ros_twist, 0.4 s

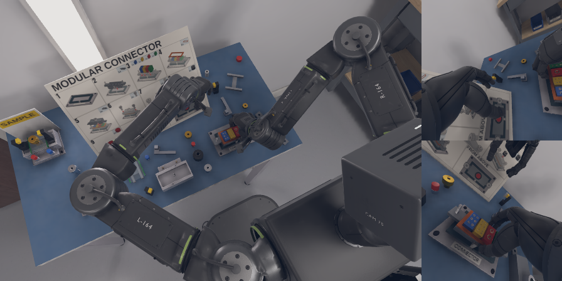R 404 -19 892, 1 2 -100, 100 -1 1, 43, tips 14 11 105, 20 67 106, 6 67 105, -9 36 47, -18 35 43. L 523 59 976, 0 0 -100, -59 80 0, 53, tips 12 -6 105, 20 -72 106, 5 -72 106, -8 -34 55, -17 -33 50. Base. Camera 151 245 1711, 30 -19 -94, -44 -90 4

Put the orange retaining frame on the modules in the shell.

right_twist: {linear: {x: 0.000, y: 0.000, z: 0.000}, angular: {x: 0.00, y: 0.00, z: 0.00}}
right_gripper: {position: 0.056}
right_thumb: {thumb_x: 0.000, thumb_y: -0.021, thumb_z: 0.000}
right_index: {index_x: 0.000, index_y: 0.021, index_z: 0.000}
right_middle: {middle_x: 0.000, middle_y: 0.020, middle_z: 0.000}
right_ring: {ring_x: 0.001, ring_y: -0.001, ring_z: 0.008}
right_little: {little_x: -0.001, little_y: -0.003, little_z: 0.008}
left_twist: {linear: {x: 0.000, y: 0.000, z: 0.000}, angular: {x: 0.00, y: 0.00, z: 0.00}}
left_gripper: {position: 0.053}
left_thumb: {thumb_x: 0.000, thumb_y: 0.000, thumb_z: 0.000}
left_index: {index_x: 0.000, index_y: 0.000, index_z: 0.000}
left_middle: {middle_x: 0.000, middle_y: 0.000, middle_z: 0.000}
left_ring: {ring_x: 0.000, ring_y: 0.000, ring_z: 0.000}
left_little: {little_x: 0.000, little_y: 0.000, little_z: 0.000}
cmd_vel: {linear: {x: 0.000, y: 0.000}, angular: {z: 0.000}}
